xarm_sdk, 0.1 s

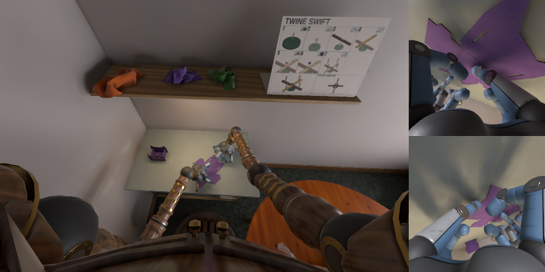R 617 -96 816, -36 35 -86, -62 60 50, 14, tips 0 0 178, 34 0 132, 0 34 132, -35 0 132. L 496 23 815, 37 -35 -86, -62 60 -51, 11, tips 0 -3 177, 34 0 132, 0 -34 132, -34 0 132. Base. Camera 108 4 1850, 58 3 -81, 5 -100 0
right.set_servo_cartesian([616.9, -95.6, 815.7, 149.8, 0.0, -134.2])
right.set_gripper_position(63)
right.move_thumb(0.0, 0.4, 178.4)
right.move_index(34.5, 0.1, 132.5)
right.move_middle(0.2, 34.4, 132.3)
right.move_ring(-34.5, -0.3, 132.3)
left.set_servo_cartesian([496.2, 22.9, 814.7, -149.6, 0.3, -134.1])
left.set_gripper_position(50)
left.move_thumb(0.0, -3.4, 177.0)
left.move_index(33.9, 0.0, 132.3)
left.move_middle(0.1, -34.4, 131.7)
left.move_ring(-34.5, 0.0, 132.2)
base.move(0.0, 0.0, 0.0)

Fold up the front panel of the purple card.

right.set_servo_cartesian([614.9, -92.9, 813.7, 150.0, 0.1, -134.2])
right.set_gripper_position(66)
right.move_thumb(0.0, -0.4, 178.8)
right.move_index(34.6, 0.2, 132.4)
right.move_middle(0.2, 34.5, 132.2)
right.move_ring(-34.1, -0.3, 132.5)
left.set_servo_cartesian([495.3, 23.8, 811.9, -149.8, 0.2, -134.1])
left.set_gripper_position(96)
left.move_thumb(0.0, 7.0, 182.2)
left.move_index(34.0, 0.0, 132.2)
left.move_middle(0.1, -34.5, 131.6)
left.move_ring(-34.6, 0.1, 132.1)
base.move(0.1, 0.0, 0.0)
